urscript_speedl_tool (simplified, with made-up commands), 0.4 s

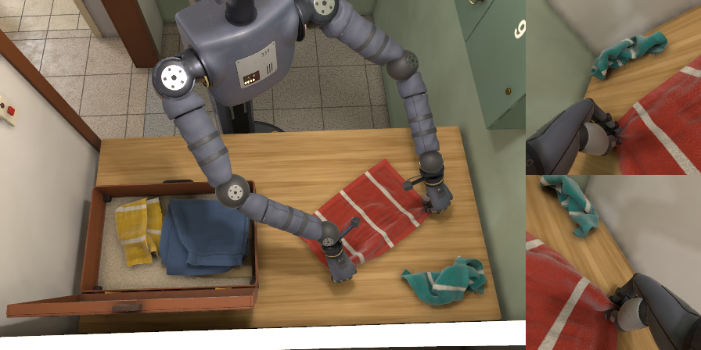R 233 1381 185, -1 100 1, 56 2 -83, 0, tips 16 37 125, 22 52 126, 4 50 127, -13 47 122, -27 49 109. L 544 1381 395, -1 100 1, -56 -1 83, 0, tips 14 -37 125, 22 -51 126, 4 -52 127, -13 -47 121, -28 -49 109. Base. Camera 1402, -2 94 35, 100 2 0

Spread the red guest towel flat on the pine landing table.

right: speedl(in_tool([0.000, 0.015, -0.001, 0.00, 0.00, 0.00]), a=5)
right: rq_move(209)
right: set_thumb([-0.018, -0.149, 0.070])
right: set_index([0.008, 0.108, 0.038])
right: set_middle([-0.004, 0.084, 0.022])
right: set_ring([0.000, 0.059, 0.000])
right: set_little([-0.002, 0.059, 0.004])
left: speedl(in_tool([0.001, -0.016, 0.001, 0.00, 0.00, 0.00]), a=5)
left: rq_move(214)
left: set_thumb([-0.019, 0.152, 0.071])
left: set_index([0.008, -0.114, 0.040])
left: set_middle([-0.002, -0.075, 0.021])
left: set_ring([0.000, -0.060, 0.003])
left: set_little([-0.001, -0.060, 0.003])
set_base([0.000, 0.000, 0.000])
